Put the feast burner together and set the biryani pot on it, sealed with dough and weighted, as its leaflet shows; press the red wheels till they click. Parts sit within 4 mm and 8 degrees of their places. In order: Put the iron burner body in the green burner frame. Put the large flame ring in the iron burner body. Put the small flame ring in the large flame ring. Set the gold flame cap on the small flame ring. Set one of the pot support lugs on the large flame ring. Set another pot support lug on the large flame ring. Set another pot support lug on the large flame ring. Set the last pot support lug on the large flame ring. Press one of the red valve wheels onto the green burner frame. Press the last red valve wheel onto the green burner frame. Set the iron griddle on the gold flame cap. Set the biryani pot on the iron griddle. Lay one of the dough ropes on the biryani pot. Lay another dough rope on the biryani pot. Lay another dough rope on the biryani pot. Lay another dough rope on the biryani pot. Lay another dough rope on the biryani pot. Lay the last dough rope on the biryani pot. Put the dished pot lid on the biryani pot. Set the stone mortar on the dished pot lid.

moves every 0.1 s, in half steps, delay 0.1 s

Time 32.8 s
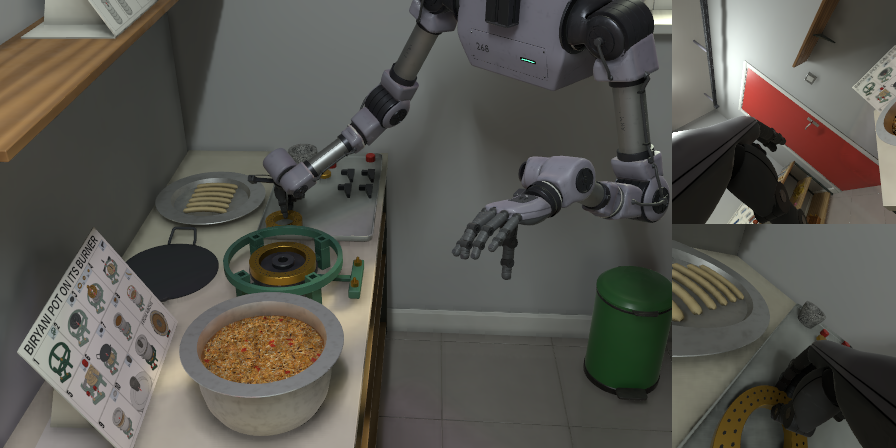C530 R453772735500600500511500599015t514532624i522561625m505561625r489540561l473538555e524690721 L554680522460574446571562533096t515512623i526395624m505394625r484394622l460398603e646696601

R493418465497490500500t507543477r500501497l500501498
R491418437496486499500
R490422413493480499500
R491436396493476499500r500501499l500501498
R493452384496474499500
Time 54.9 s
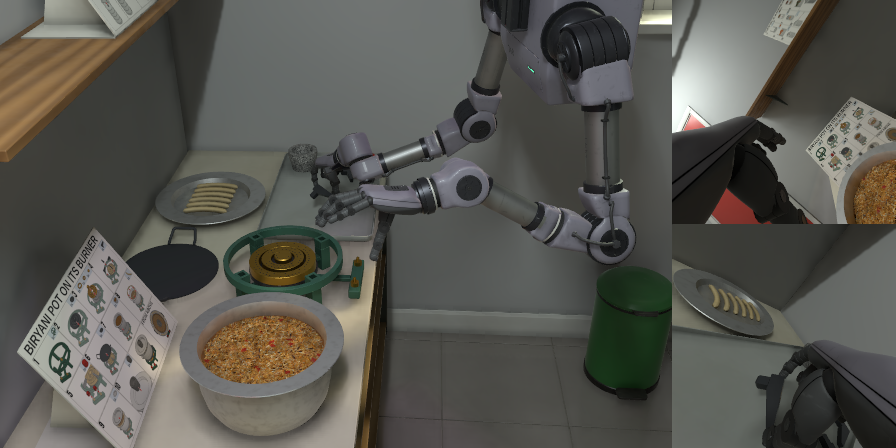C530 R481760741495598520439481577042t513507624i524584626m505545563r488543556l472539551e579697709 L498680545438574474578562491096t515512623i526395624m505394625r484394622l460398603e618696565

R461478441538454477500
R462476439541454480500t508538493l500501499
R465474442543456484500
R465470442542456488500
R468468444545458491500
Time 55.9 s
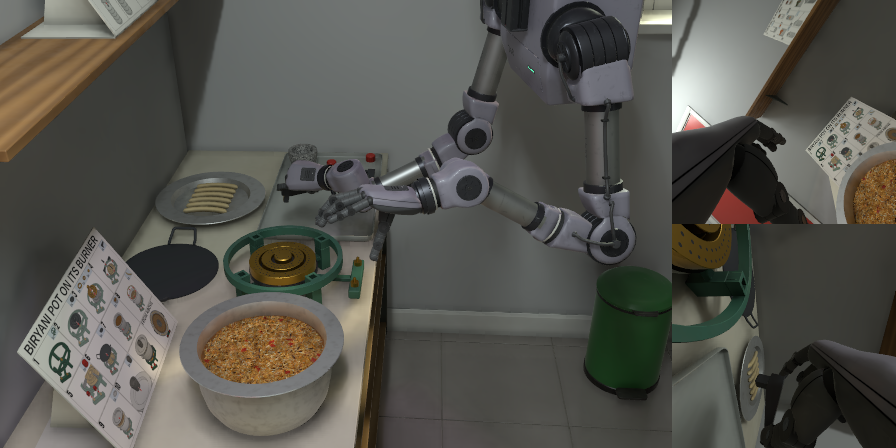C530 R462742711474554580404474486042t515507624i524584626m505545563r488543556l472540550e573697691 L498680545438574474578562491096t515512623i526395624m505394625r484394622l460398603e617696565

R487482476523478504500
R493488486514486502500
R497494495
R500498500502498501500
hold
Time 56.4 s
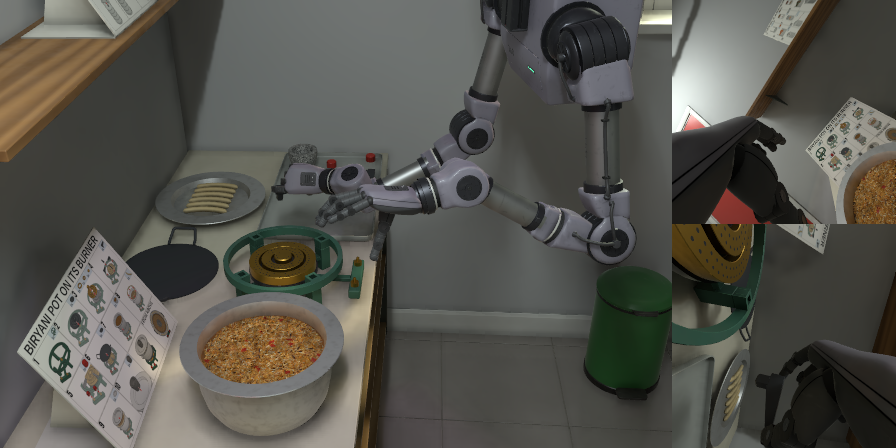C530 R459738707462540583408477469042t515507624i524584626m505545563r488543556l472540550e574697691 L498680545438574474578562491096t515512623i526395624m505394625r484394622l460398603e618696565

hold
hold
B500501501
B504506510
B510516526
B515527544
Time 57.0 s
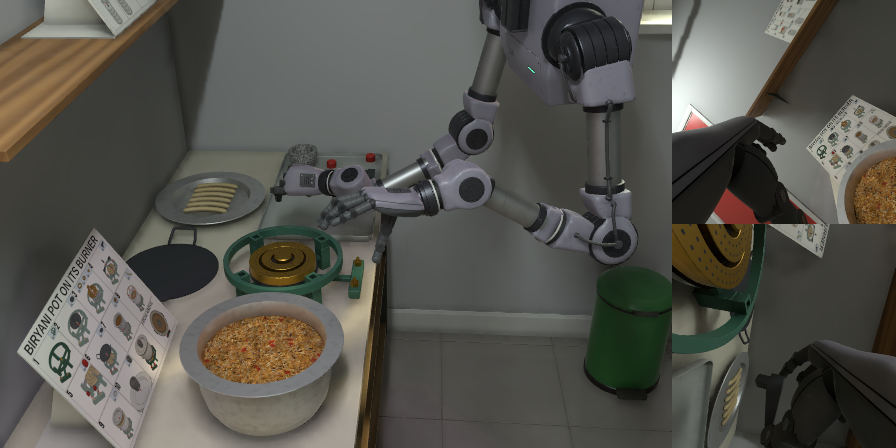C530 R458738703460540583409477467042t515507624i524584626m505545563r488543556l472540550e573697690 L499681542439574473578562493096t515512623i526395624m505394625r484394622l460398603e618696564

B519535556
B520538561
B520536558
B517531550
B512521534
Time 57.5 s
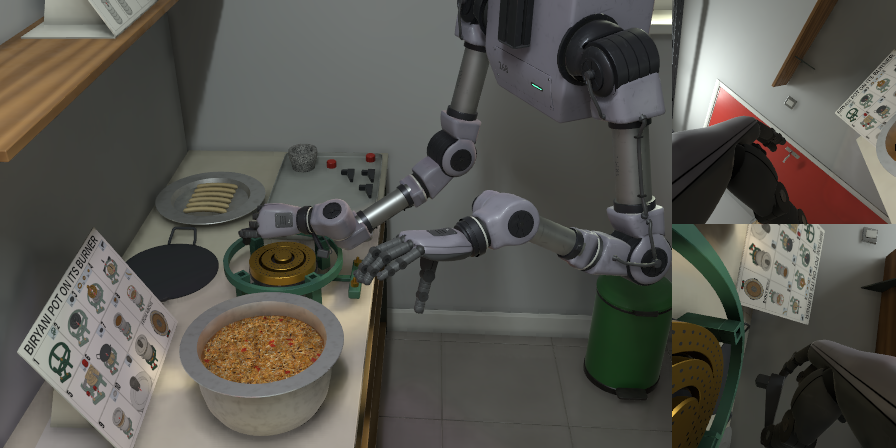C530 R442738648444540572418476449042t515507624i524584626m505545563r488543556l472540550e558697663 L516680500445574461578562509096t515512623i526395624m505394625r484394622l460398603e627696548

R500500506 B505510516
hold
hold
hold
hold
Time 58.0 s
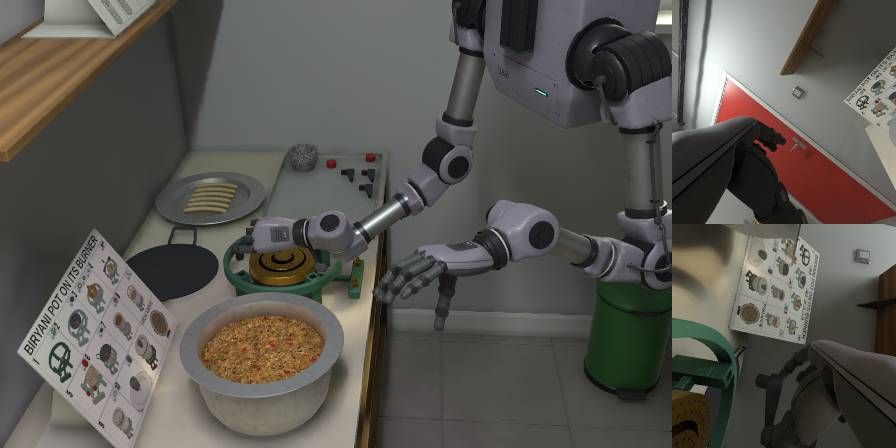C530 R440738637440540570420476445042t515507624i524584626m505545563r488543556l472540550e555697653 L521680492447574459578562512096t515512623i526395624m505394625r484394622l460398603e631696543

hold
hold
Rt504538493
hold
hold
hold
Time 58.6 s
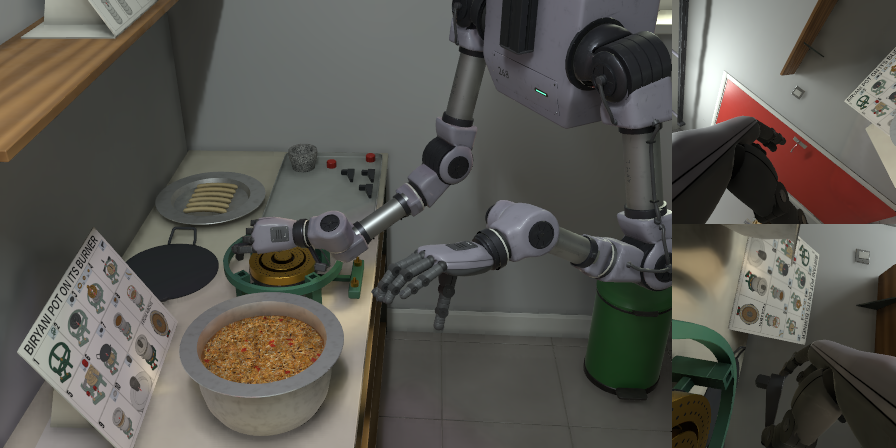C530 R440738637440540570420476445042t514507624i524584626m505545563r488543556l472540550e555697653 L521680492447574459578562512096t515512623i526395624m505394625r484394622l460398603e631696543

hold
R497508500501498490500
R494518500500496482500
R492522501500494479500
R493526499501496480500
R496524499500498487500
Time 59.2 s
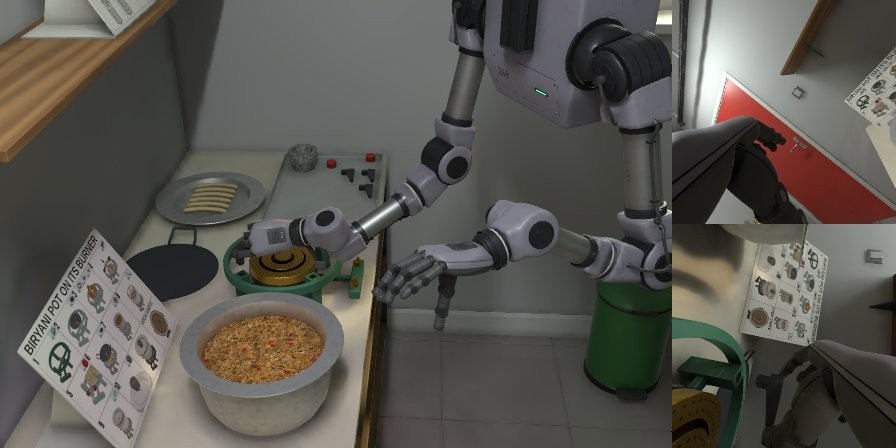C530 R439743637444547568419487442042t514507624i524584626m505545563r488543556l472540550e553697652 L521680492447574459578562512096t515512623i526395624m505394625r484394622l460398603e631696543

R498520499500498494500
R499512502
hold
hold
hold
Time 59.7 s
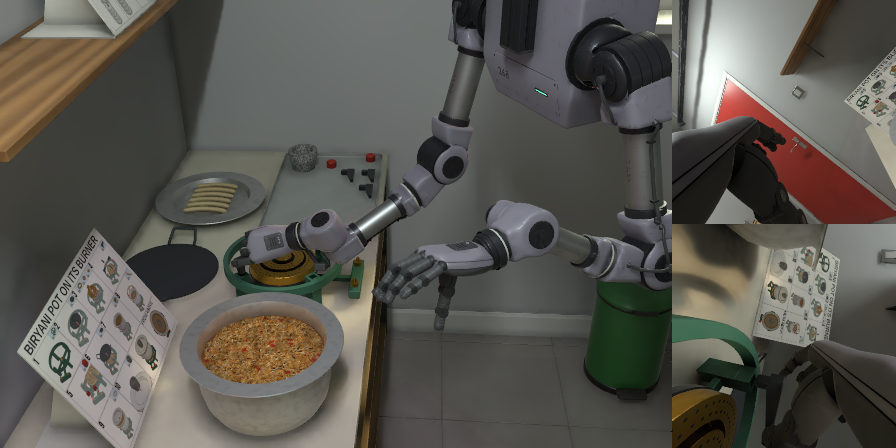C530 R438746637445549567419490441042t514507624i524584626m505545563r488543556l472540550e552696652 L521680492447574459578562512096t515512623i526395624m505394625r484394622l460398603e631696543

hold
hold
hold
R502500501
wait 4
R500502500
R502506501497502500500t507538493
R502510501
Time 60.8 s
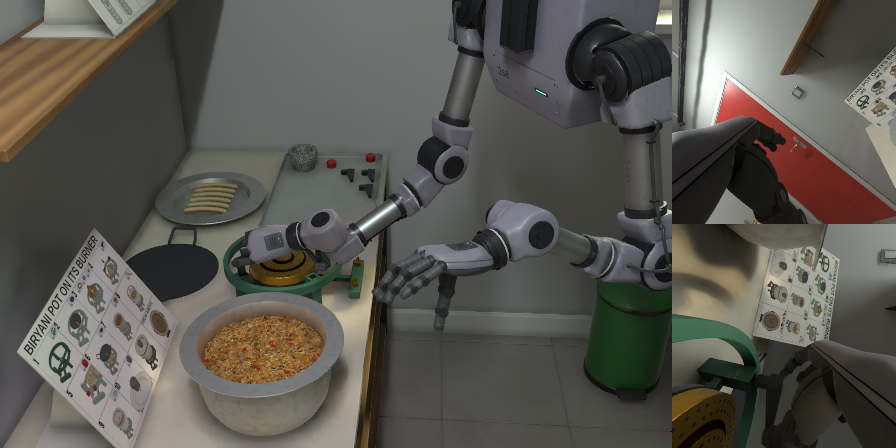C530 R439747637445549567419490442042t514507624i524584626m505545563r488543556l472540550e552696652 L521680492447574459578562512096t515512623i526395624m505394625r484394622l460398603e631696543

R500512500500500500500
R499512502
R500510500
R500510500
R498510499
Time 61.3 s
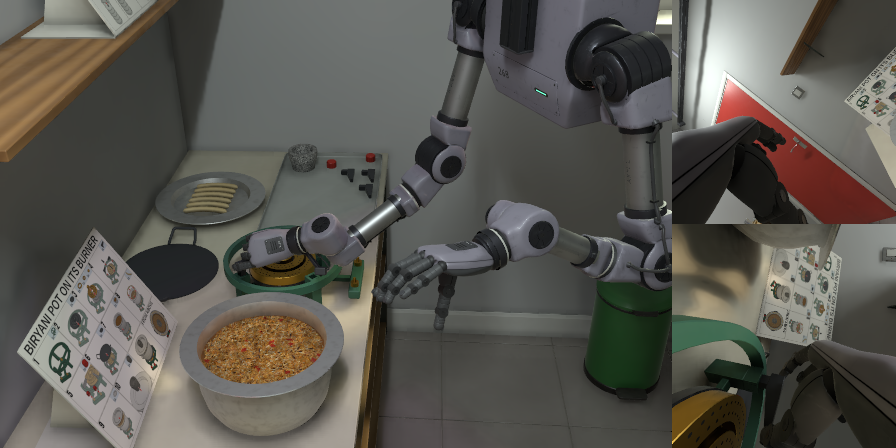C530 R439750637445550567419490442042t516507625i524584626m505545563r488543556l472540550e550696653 L521680492447574459578562512096t515512623i526395624m505394625r484394622l460398603e631696543

R500512500t504538493
R500510500
R500506500
hold
hold
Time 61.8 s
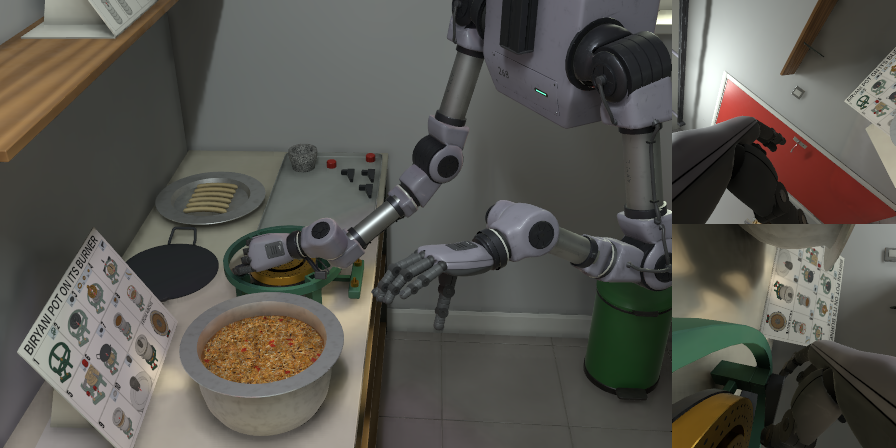C530 R439752637445550567419490442042t515507624i524584626m505545563r488543556l472540550e549696653 L521680492447574459578562512096t515512623i526395624m505394625r484394622l460398603e631696543

R500498500t503531495i497470494
R500496500t501512499i499488499
Rt500499500i500501500
R501494498
R502474501
R504454508504498501500t501500500i500501500
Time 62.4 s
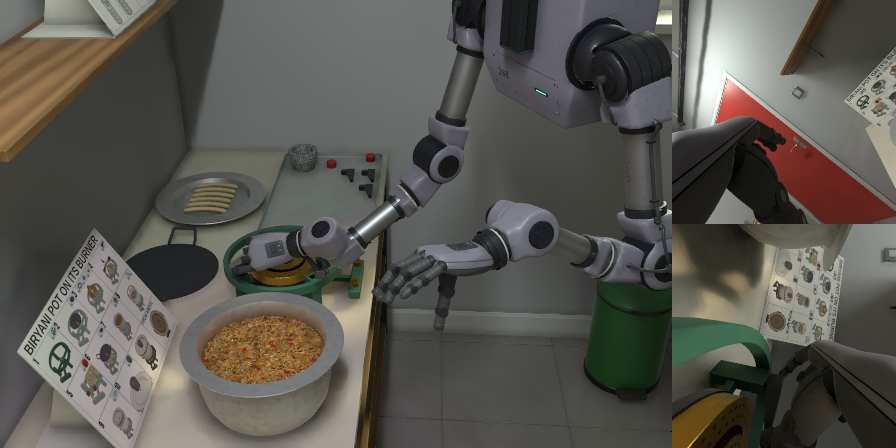C530 R439751637445550567419490442046t515505624i524586626m505545563r488543556l472540550e550696652 L521680492447574459578562512096t515512623i526395624m505394625r484394622l460398603e631696543

R516452534520492498500t500497500i500503500m500499503r500499503l500499503
R529458564535486496500t500494500i501506500m500499507r500498506l501498505
R541474590548482493500t500494500i501507500m500498507r500497506l501498506
R548486607555478491500t500496500m500500506r500499506l500499505
R552494612557476491500m500501505r500500504l500499504
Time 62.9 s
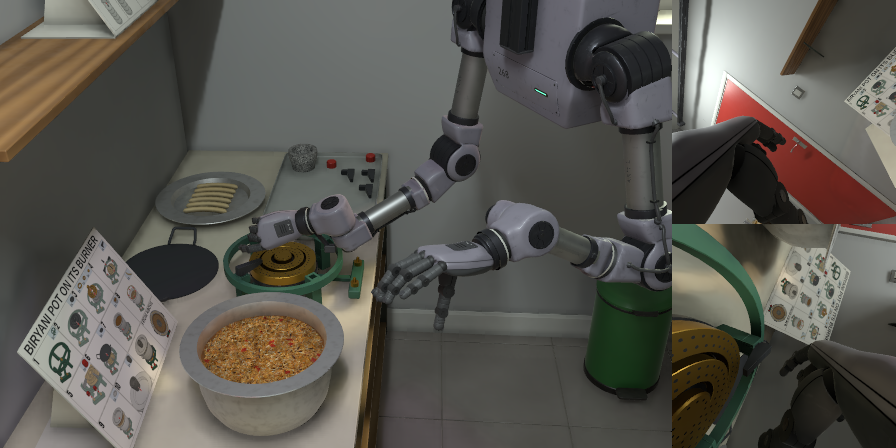C530 R446740653439533572427511433053t515500624i525593626m505543570r489540562l473538556e565699666 L521680492447574459578562512096t515512623i526395624m505394625r484394622l460398603e631696543

R555496612559476489500r500500503
R554498609557476488500
R553500608557474485500r500500501
R551502604560476482500
R551506598561476481500
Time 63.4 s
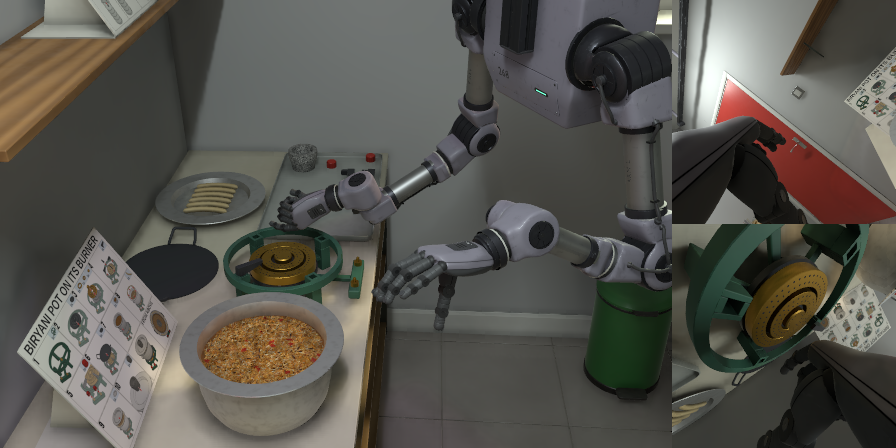C530 R459738680425505566445551434055t515499624i525594626m505544574r489540566l473537559e577695689 L521680492447574459578562512096t515512623i526395624m505394625r484394622l460398603e631696543

R547512590557478480500
R544518584557480480500
R544522582559480477500
R542528575558480475500
R540532571556480474500
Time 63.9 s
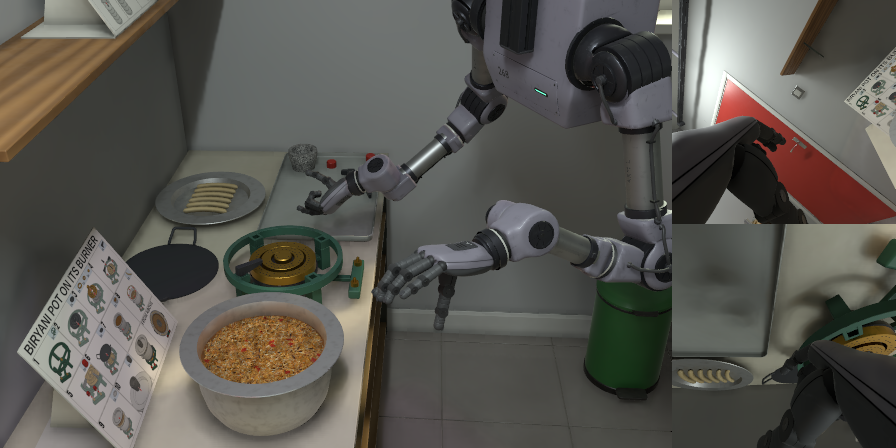C530 R471741704412490546472589464055t515499624i525594626m505544574r489540566l473537559e584684710 L521680492447574459578562512096t515512623i526395624m505394625r484394622l460398603e631696543

R537532568556480474500
R538532569556480474500
R540532568555478473500
R539528565553478472500
R542526565553478469500
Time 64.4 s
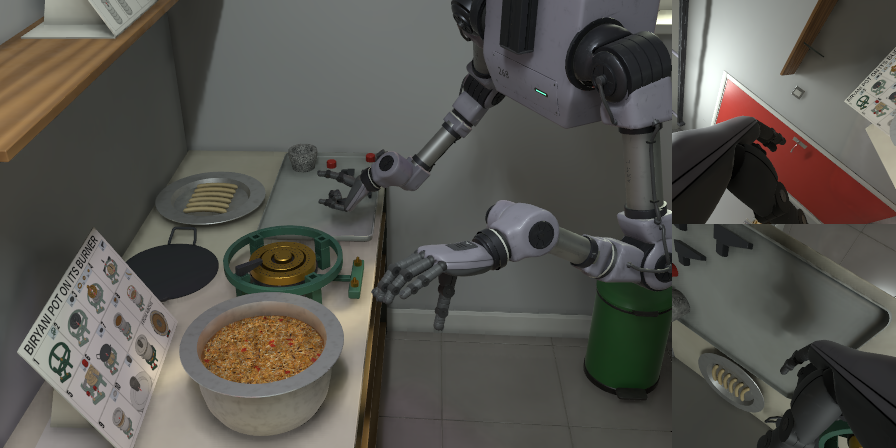C530 R482750722403495522498599514055t515499624i525594626m505544574r489540566l473537559e587677718 L521680492447574459578562512096t515512623i526395624m505394625r484394622l460398603e631696543

R544524566551478467500
R545522567551476467500
R547516566551476467500
R549512565550478466500
R552510565549478463500
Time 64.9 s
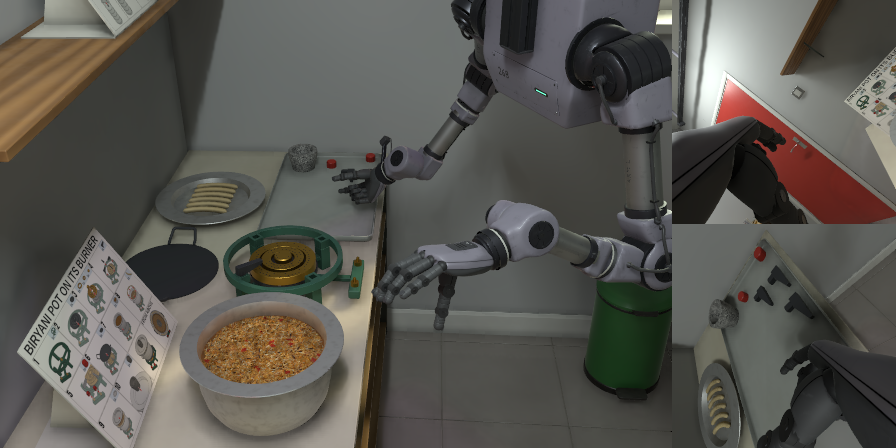C530 R495757741403523502519574565055t515499624i525594626m505544574r489540566l473537559e590670725 L521680492447574459578562512096t515512623i526395624m505394625r484394622l460398603e631696543

R553506564548478462500
R555506562548480459500
R556510561545480457500
R556514558539480457500
R551518554535482459500
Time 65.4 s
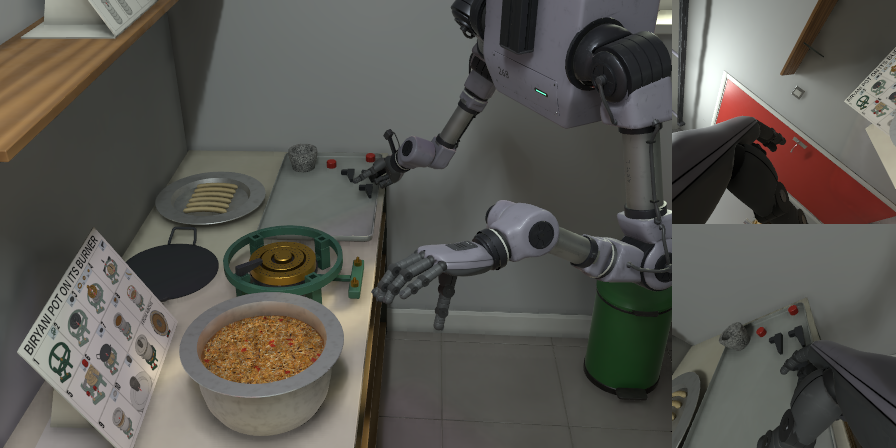C530 R511761758418558500522531592055t515499624i525594626m505544574r489540566l473537559e592664729 L521680492447574459578562512096t515512623i526395624m505394625r484394622l460398603e631696543

R543520542528486464500
R531518529518490473500
R519514518510494485500
R509508508506498492500
R504502501
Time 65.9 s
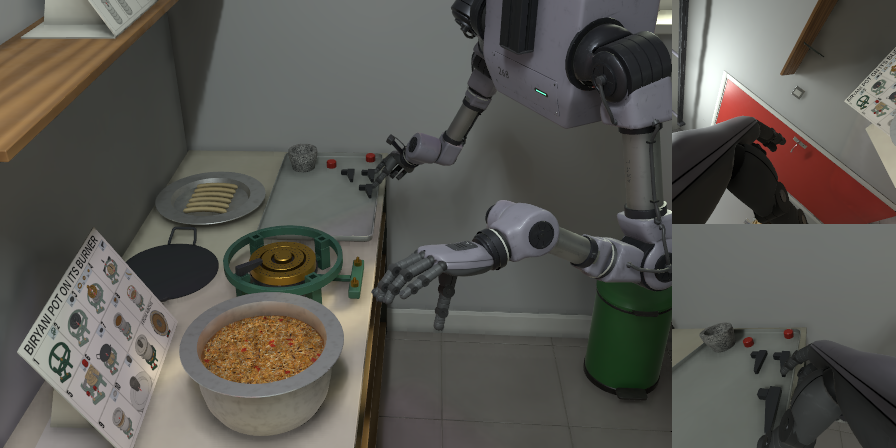C530 R521766767435576505517508598055t515499624i525594626m505544574r489540566l473537559e593665728 L521680492447574459578562512096t515512623i526395624m505394625r484394622l460398603e631696543

R500500500
hold
hold
hold
R489518501498500499500
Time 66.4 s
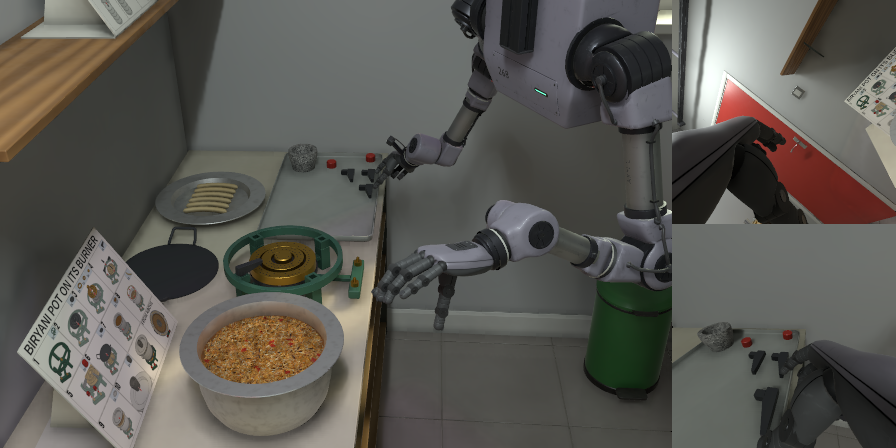C530 R521766767436576506517507598055t515499624i525594626m505544574r489540566l473537559e593665728 L521680492447574459578562512096t515512623i526395624m505394625r484394622l460398603e631696543

R479534503
R480538502
R489536501500502500500t500502500i500498500
R496528502t500505500i500495500
R500518500i500495500
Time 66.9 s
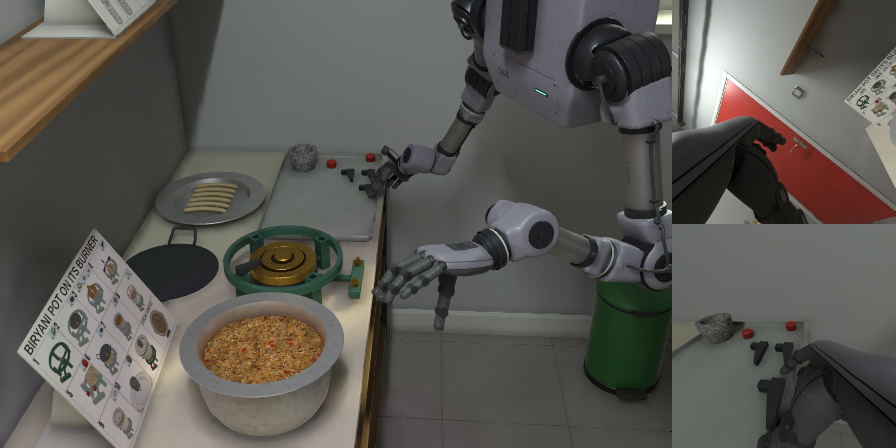C530 R517775768436577506518507598052t515501624i525592626m505544574r489540566l473537559e587674721 L521680492447574458578562512096t515512623i526395624m505394625r484394622l460398603e631696543

Rt500505500i500495500
Rt500505500i500495500
R500500500i500494500
Rt499500500i500499500
Rt500513500i499487500m500500499r500500499l500501499
Rt502528497i498473496m500500497r500500497l500500498
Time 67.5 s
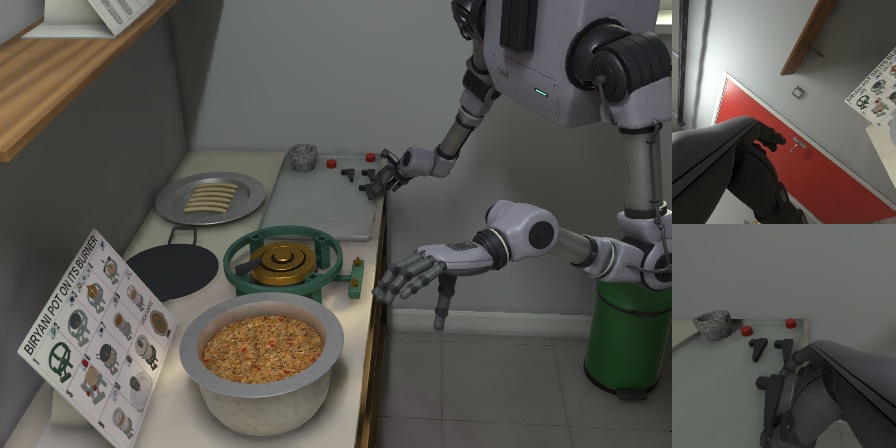C530 R517776768436577506518507598045t515505624i524586625m505544574r489540566l473537559e586675720 L521680492447574459578562512096t515512623i526395624m505394625r484394622l460398603e631696543

Rt503538493i497464492l500500497
Rm500500497r500500497
R500496500t504537493i497464492m500500497r500500497l500500498
R500476500500500500500m500500497l500500498
R500452497499502502500i497464491m500500497r500500497l500500498
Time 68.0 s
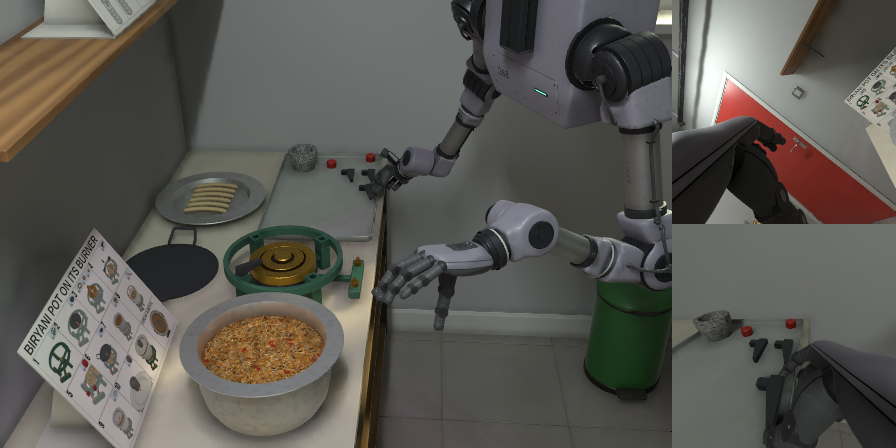C530 R517775768436577506518508598041t512508624i524585626m505544569r489540561l473537555e587675721 L521680492447574459578562512096t515512623i526395624m505394625r484394622l460398603e631696543

R500432482490516505500
R501424462484532507500t508537493m500500497r500501497l500501498
R501430438477546502500
R497444426473552495500m500500497r500501498l500501498
R489456414471556488500
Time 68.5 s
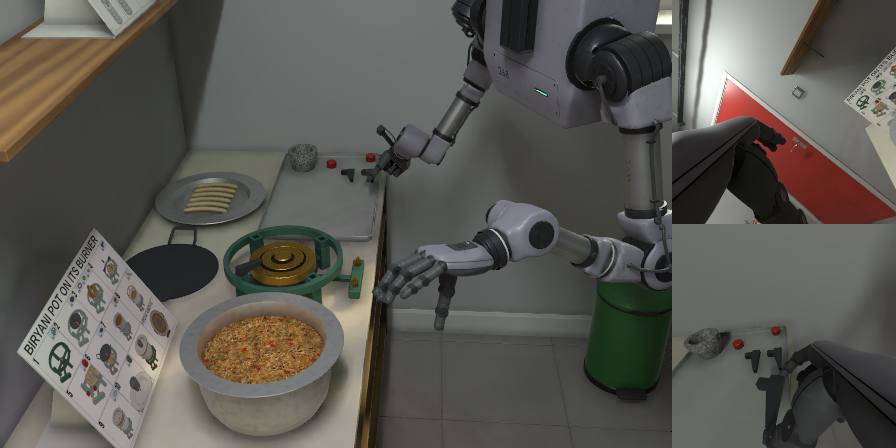C530 R518757758437577512543521588041t513508625i524585626m505544565r488541557l473538553e592660732 L521680492447574459578562512096t515512623i526395624m505394625r484394622l460398603e631696543

R481466411471554481500
R473472401471552473500m500501499r500502499l500501499
R466476398468550470500
R460478393463548469500
R460480393462546470500
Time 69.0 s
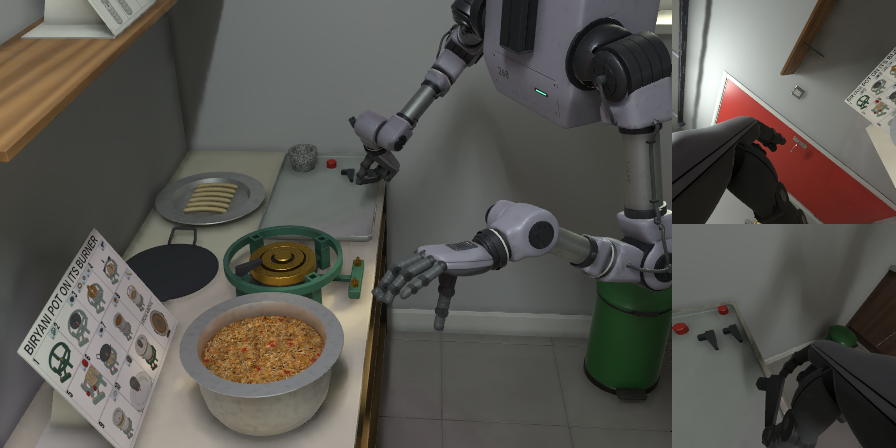C530 R513750732463592513583527549042t514508625i524585626m505545563r488543556l472539551e576657737 L521680492447574458578562512096t515512623i526395624m505394625r484394622l460398603e631696543

R457482393460546474500
R456482392458546478500
R454482393459544484500
R454482390458546488500
R453484392458546491500
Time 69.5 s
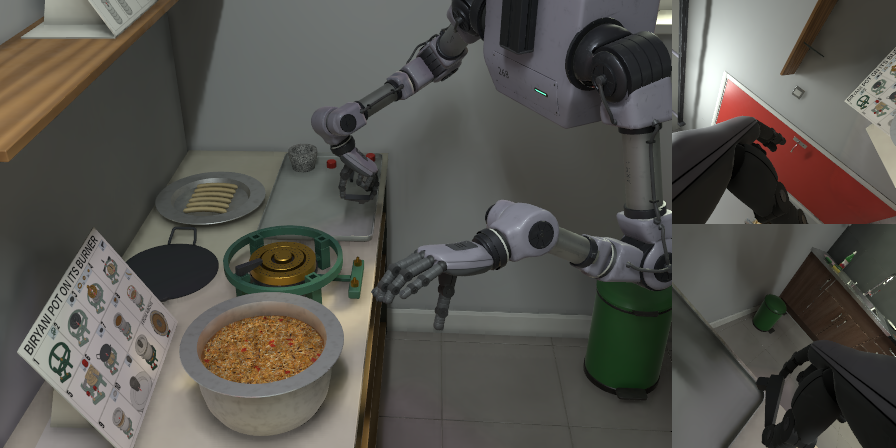C530 R503745701483598487599517502042t514508625i524585626m505545563r488543556l472540551e558665731 L521680492447574458578562512096t515512623i526395624m505394625r484394622l460398603e631696543

R452484393460546495500
R453486392459546499500
R451486390459546502500
R452488393462546505500
R450490392464548509500t507537492i497463491l500501500
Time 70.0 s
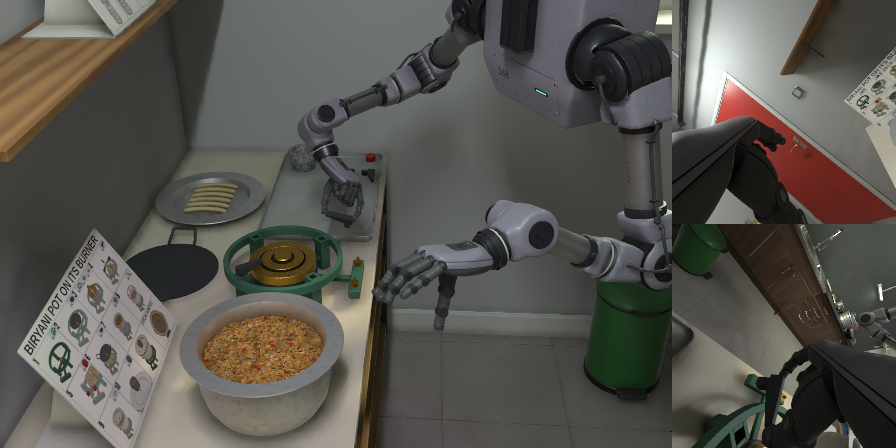C530 R491741671475588460590507458042t514508625i524585626m505545563r488543556l472540551e551670724 L521680492447574458578562512096t515512623i526395624m505394625r484394622l460398603e631696543

R450494392465548510500
R449496394464548511500
R450502398466546513500
R457510411470542514500
R468526436480530512500
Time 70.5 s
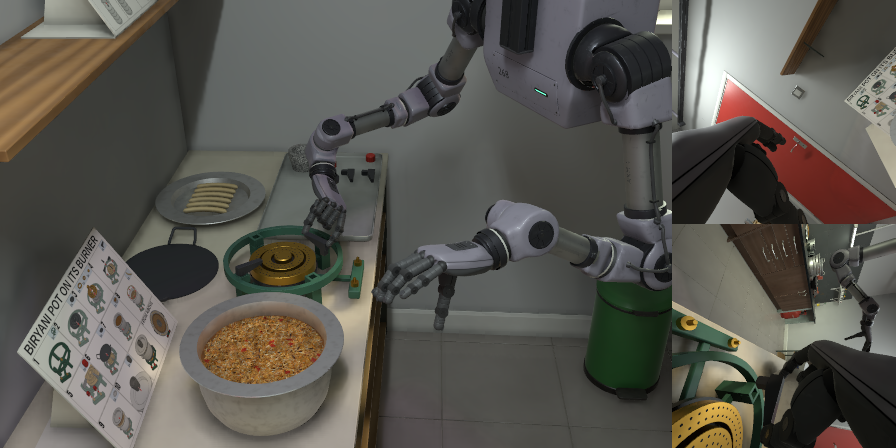C530 R477740640446568451563494423042t516508624i524585626m505545563r488543556l472540551e557684710 L521680492447574458578562512096t515512623i526395624m505394625r484394622l460398603e631696543

R480536465489518507500
R489530485495510503500
R495516496
R499506502
R499502502t504537492
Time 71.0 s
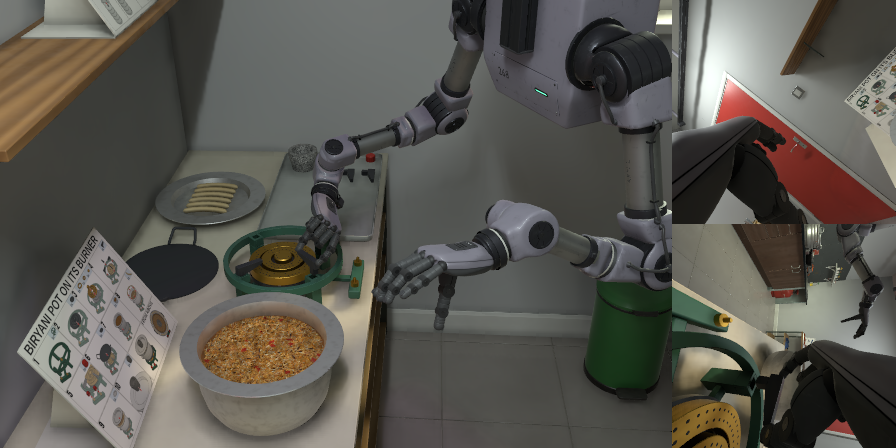C530 R474746635440564452556491418042t516508624i524585626m505545563r488543556l472540551e559688703 L521680492447574458578562512096t515512623i526395624m505394625r484394622l460398603e631696543

hold
hold
hold
R498500499
R496504499502500501500
R496508499
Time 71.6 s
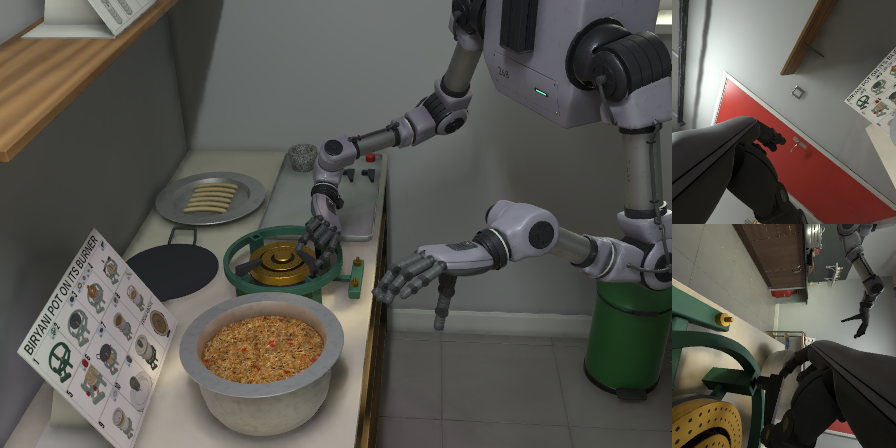C530 R474746635440564452556491418042t516508624i524585626m505545563r488543556l472540551e559688703 L521680492447574459578562512096t515512623i526395624m505394625r484394622l460398603e631696543

R498510499
R500510500
R500510500
R500510500
R500510500
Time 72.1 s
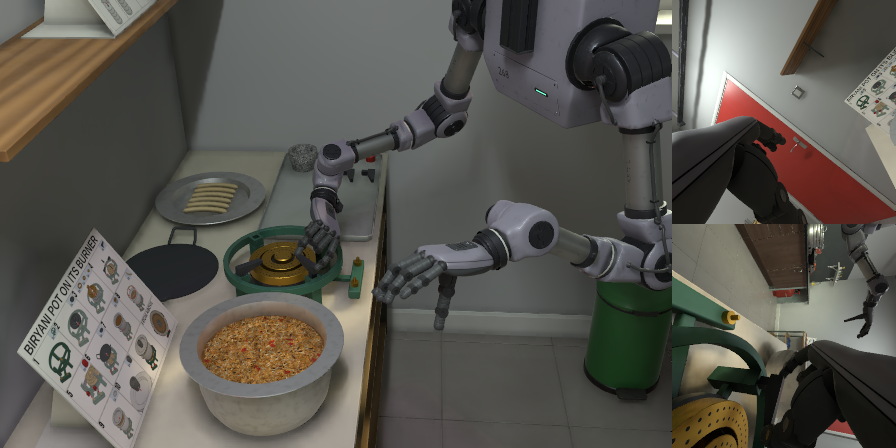C530 R473749635440564452556492418042t516508624i524585626m505545563r488543556l472540551e558690700 L521680492447574459578562512096t515512623i526395624m505394625r484394622l460398603e631696543

R500512500
R500512500
R500508500
R500504500t504537493
hold
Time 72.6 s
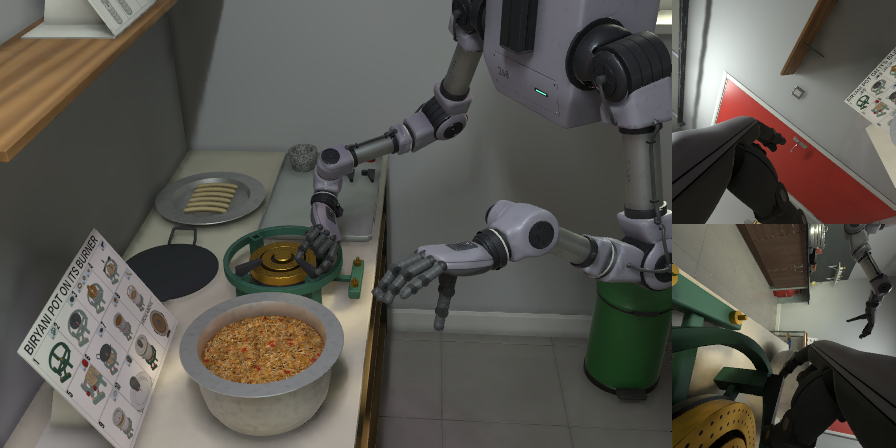C530 R473752635440564452556492418042t516508624i524585626m505545563r488543556l472540551e558690699 L521680492447574459578562512096t515512623i526395624m505394625r484394622l460398603e631696543

hold
R499500502
hold
Rt503528496i497472495
R500498500t501510500i499490500
R500496500t500499500i500501500
R500496500
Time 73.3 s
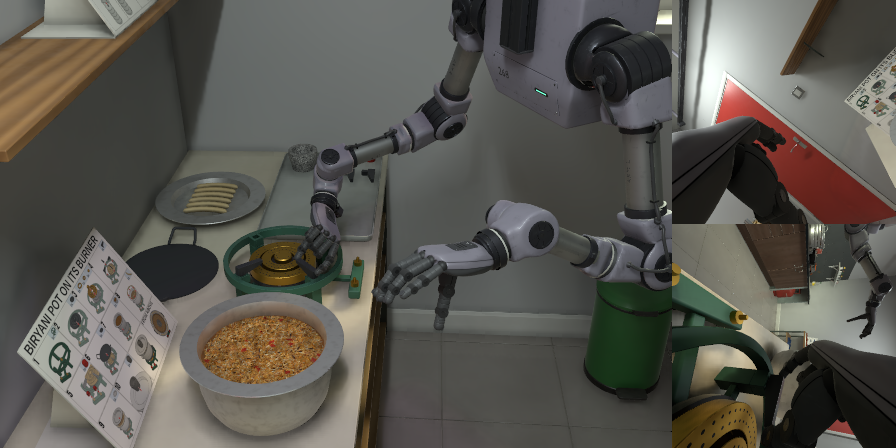C530 R473752635440564453556492418044t514507624i524585626m505545563r488543556l472540551e558690699 L521680492447574459578562512096t515512623i526395624m505394625r484394622l460398603e631696543

R500492500
R500474500t501500500i500501500
R499456507t500497500i500503500m500500501r500499501l500500501
R497452534503504497500t500494500i501506500m500499505r500498505l500499504
R493460564502510494500t500493500i501507500m500500506r500497506l501497505
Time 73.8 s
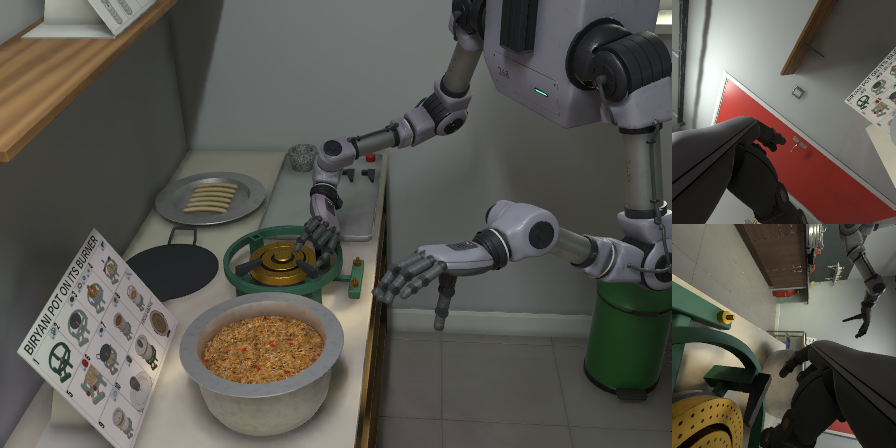C530 R473745636440564453556492418047t515505624i524588626m505545563r488543556l472540551e559689702 L521680492447574459578562512096t515512623i526395624m505394625r484394622l460398603e631696543

R488482592502514491500i500504500m500500506r500498506l501498506
R484504605503516490500m500500506r500499505
R486514606505516488500m500499505r500500504l500500503
R489516596506516490500
R491514579505514494500
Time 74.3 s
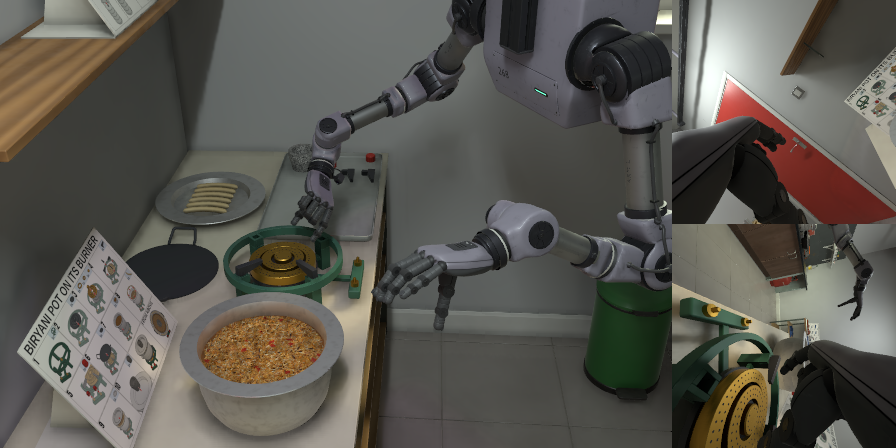C530 R470743663440572464543491410055t515499624i525594626m505544573r489540565l473538559e555674722 L521680492447574459578562512096t515512623i526395624m505394625r484394622l460398603e631696543

R493510557504510495500
R496506533
R497504516501502498500
R500502506
hold
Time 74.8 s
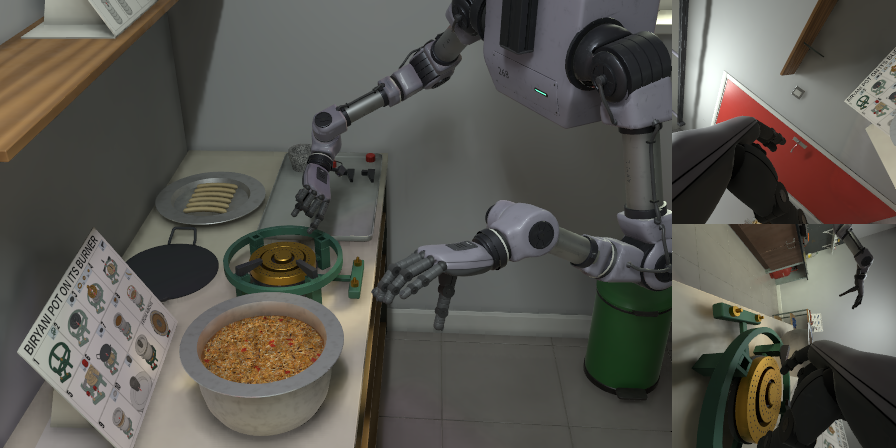C530 R469746674441575470537492407055t515499624i525594626m505544574r489540566l473538559e553668727 L521680492447574459578562512096t515512623i526395624m505394625r484394622l460398603e631696543

hold
hold
B500497496
B502488486
B504476472
B505463458
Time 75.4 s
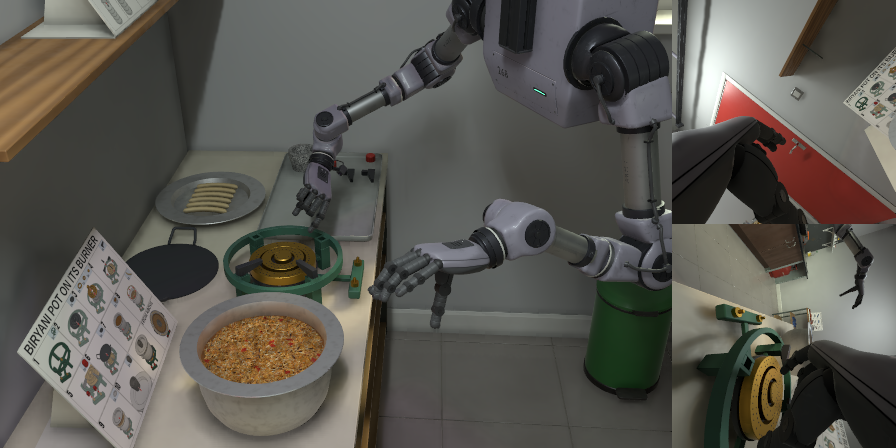C530 R469746677440575471535492407055t515499624i525594626m505544574r489540566l473538559e554668729 L518680494447574459578562511096t515512623i526395624m505394625r484394622l460398603e629696544

R496498507 B506453446
B506446438
B507440430
B507439428
B507439428
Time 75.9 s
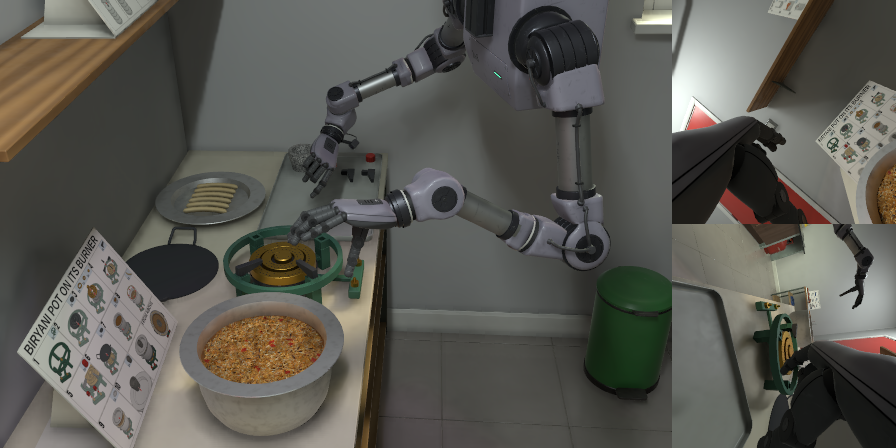C530 R472746728435575484515492401055t515499624i525594626m505544574r489540566l473538559e566668760 L482680538439574471578562495096t515512623i526395624m505394625r484394622l460398603e601696564

B506442433
B506449440
B505456448
B504467461
B503478475
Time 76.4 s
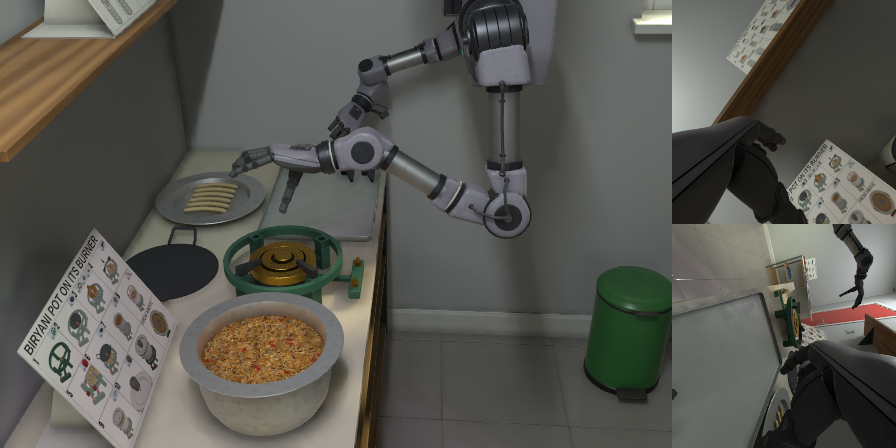C530 R490745784433575500491492401055t515499624i525594626m505544574r489540566l473538559e589668792 L453680598434574487575562476096t515512623i526395624m505394625r484394622l460398603e575696593

B502491489
hold
hold
hold
hold
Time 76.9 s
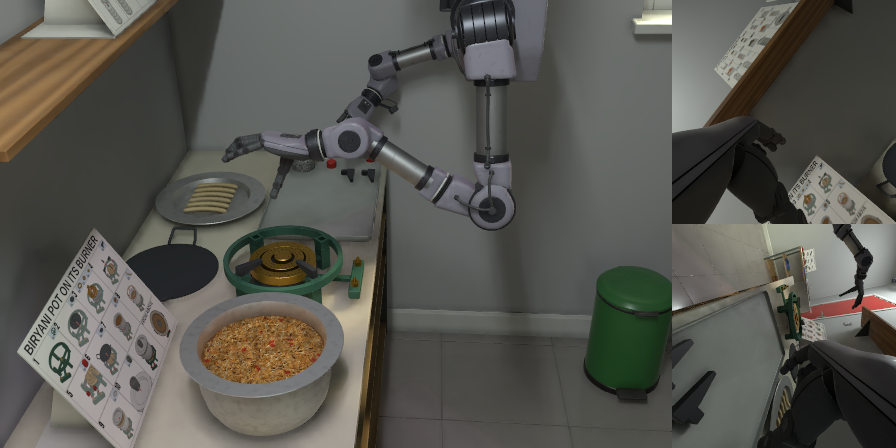C530 R495746792433575503486492401055t515499624i525594626m505544574r489540566l473538559e594668797 L450680608434574490573562472096t515512623i526395624m505394625r484394622l460398603e571696599

hold
hold
hold
hold
hold
hold
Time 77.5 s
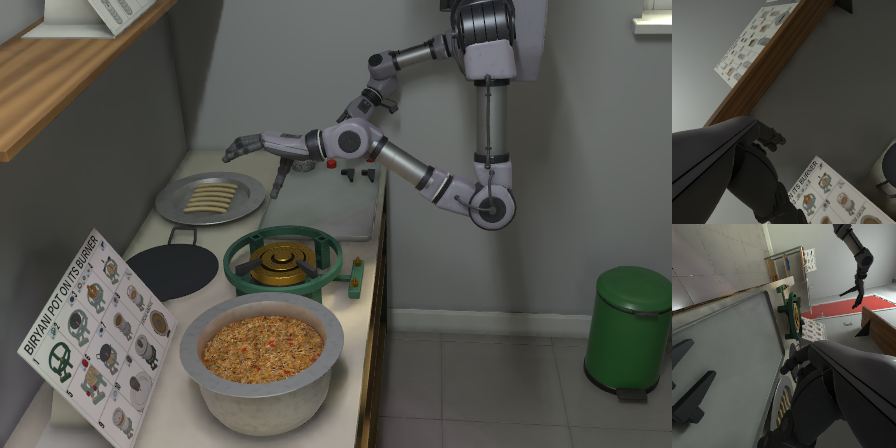C530 R495746793433575503486492401055t515499624i525594626m505544574r489540566l473538559e594668797 L450680609434574490573562472096t515512623i526395624m505394625r484394622l460398603e571696599

hold
R506522502
R515548504500502497500
R519566503500504497500
R520576507501504498500
R522578508501504498500
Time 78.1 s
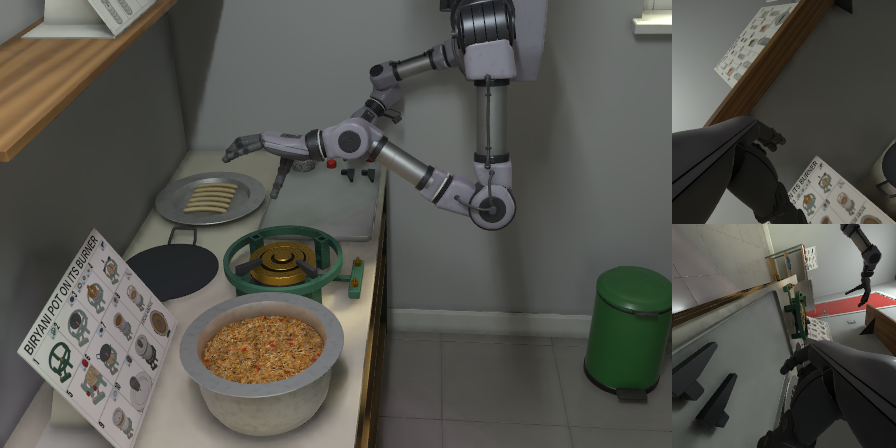C530 R498757794434575504484492402055t515499624i525594626m505544574r489540566l473538559e593673792 L450680609434574490573562472096t515512623i526395624m505394625r484394622l460398603e571696599

R520572507500504497500
R513558503
R506544502t500502500i500498500
R502530501t500505500i499495500
R502518501t500505500
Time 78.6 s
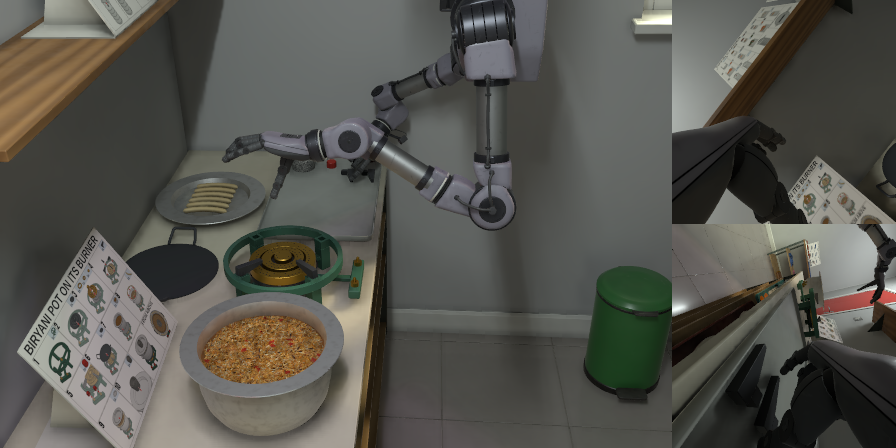C530 R502774795435576505482492402052t515501624i525591626m505544574r489540566l473538559e583682784 L450680609434574490573562472096t515512623i526395624m505394625r484394622l460398603e571696599

R502508501t500505500i500495500
R500502500501500498500t500505500i500495500
Rt500505500i500495500
Rt500499500i500499500
Rt500513500i499487500m500500499r500500499l500500499
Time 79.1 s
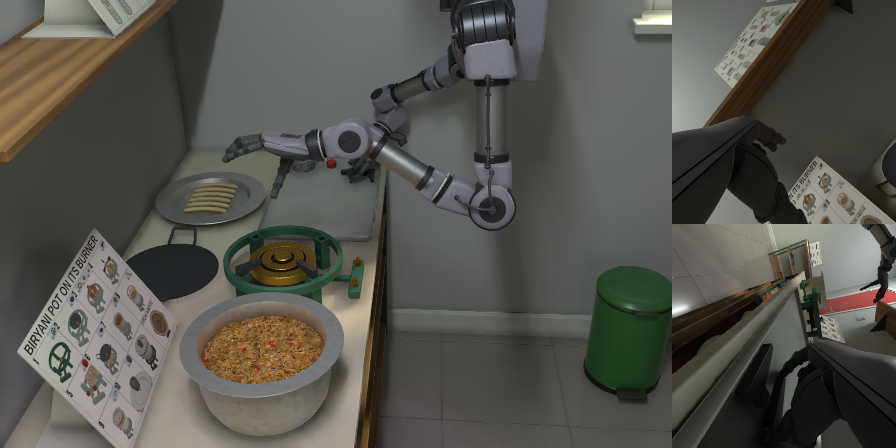C530 R502775795436576506482493402045t515505624i524586626m505544574r489540566l473538559e582683783 L450680609434574490573562472096t515512623i526395624m505394625r484394622l460398603e571696599

Rt501528497i498474496m500500497r500500497l500500497
Rt502538493i497465492
Rt504537493m500500497r500500497l500500498
Rt506538493i497465492m500500497r500500497l500500498
Rm500500497l500500498
Rm500500497r500500497l500500498
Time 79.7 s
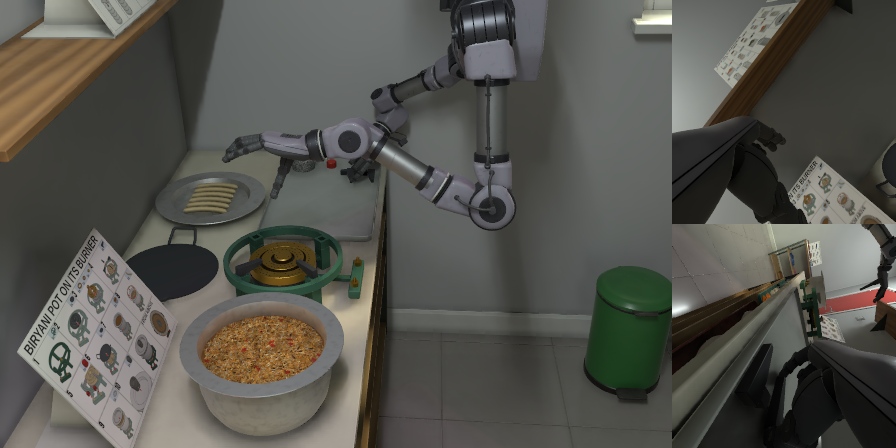C530 R502775795436576506482493402041t513508624i524584626m505544569r489540561l473538555e582683783 L450680609434574490573562472096t515512623i526395624m505394625r484394622l460398603e571696599

hold
R498500499i497464491m500500497r500501497l500501498
hold
Rt507538492m500500497l500501498
Rm500501498r500501499
R502486501
R503460500m500501499r500501499l500501499
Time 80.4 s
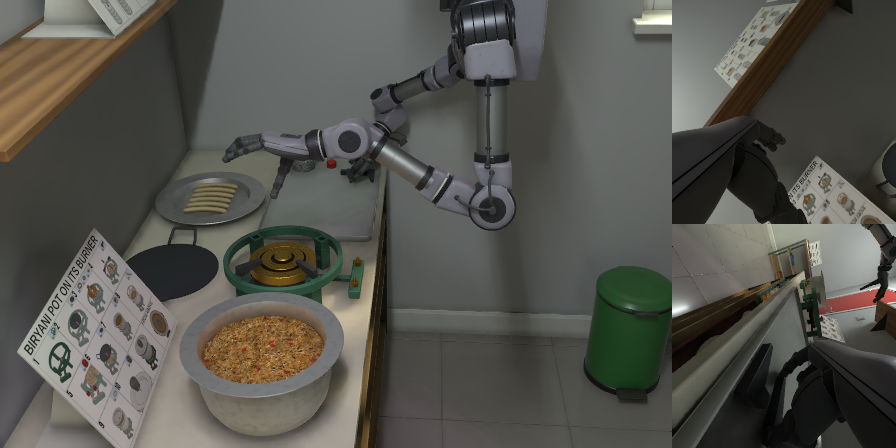C530 R502775795436576506482493402042t514508624i524584626m505544563r488541557l473539552e582683783 L450680609434574490573562472096t515512623i526395624m505394625r484394622l460398603e571696599

R516438500498500490500
R538426498494500474500
R563428491489502457500
R581444485487504444500
R592454478486504436500
